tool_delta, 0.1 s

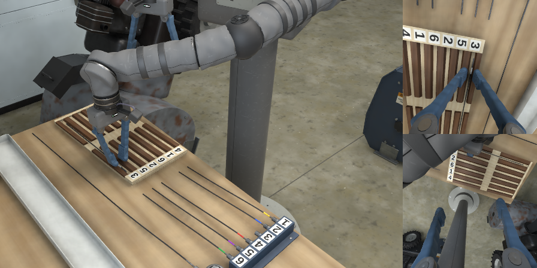R -119 540 1092, 0 100 0, -93 0 35, 124. L -216 761 938, 5 100 -5, -71 0 -70, 14. Camera 1593, 0 59 81, 100 0 0

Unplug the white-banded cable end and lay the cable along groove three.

R500500500 L506499466500500500523
